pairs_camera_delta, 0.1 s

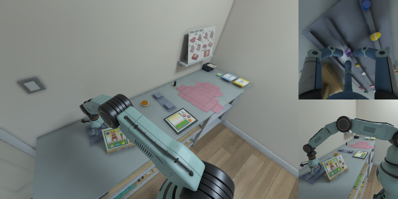R -362 230 841, 1 73 68, 45 -61 65, 28, tips 0 -22 133, 19 11 133, -19 11 133. Base. Camera 769, 0 -73 -68

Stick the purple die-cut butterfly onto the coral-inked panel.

position x=+0 y=+7 z=+7 rotation rx=+0.1 ry=+0.0 rz=+0.1 grip=-1 thumb thumb_x=+0 thumb_y=-1 thumb_z=+0 index index_x=+0 index_y=+0 index_z=+0 middle middle_x=+0 middle_y=+0 middle_z=+0
